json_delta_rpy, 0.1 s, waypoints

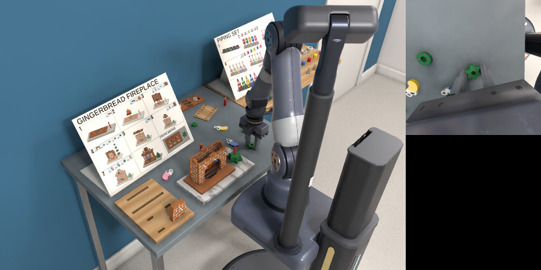R 331 -151 14, 0 0 -100, -100 1 0, 33. Base. Camera -394 841 1060, 55 -54 -63, -70 -71 0

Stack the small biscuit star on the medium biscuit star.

{"arm": {"position": {"x": -0.8, "y": 2.7, "z": 13.1}, "rotation": {"roll": 0.1, "pitch": 0.3, "yaw": 0.8}, "grip": 0.27}}
